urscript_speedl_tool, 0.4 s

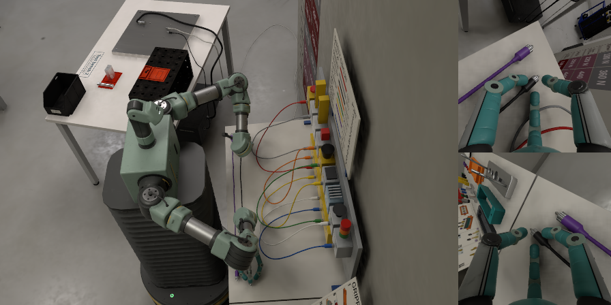R -102 1732 730, 2 67 -74, -1 74 67, 28, tips 0 -22 147, 19 11 146, -19 11 147. L -120 1730 1445, -2 67 74, -1 -74 67, 28, tips 0 22 147, 19 -11 147, -19 -11 147. Base. Camera 2553, -8 78 62, 99 11 0

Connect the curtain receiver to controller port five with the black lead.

speedl(in_tool([0.007, 0.017, 0.007, 0.00, 0.00, 0.00]), a=5) # right
rq_move(225) # right
set_thumb([0.000, 0.017, -0.007]) # right
set_index([-0.017, -0.012, -0.009]) # right
set_middle([0.020, -0.011, -0.009]) # right
speedl(in_tool([0.006, -0.018, 0.007, 0.00, 0.00, 0.00]), a=5) # left
rq_move(228) # left
set_thumb([0.000, -0.019, -0.009]) # left
set_index([-0.020, 0.012, -0.010]) # left
set_middle([0.021, 0.011, -0.009]) # left
set_base([0.000, 0.000, 0.000])
